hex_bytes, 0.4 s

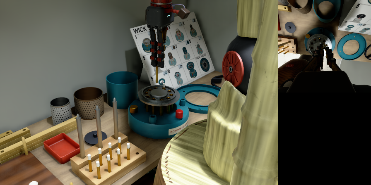R 64 347 890, -1 100 1, 57 0 82, 7. Camera 564, 0 46 89, 100 1 0

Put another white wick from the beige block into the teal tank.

8088028E7800800800FFF
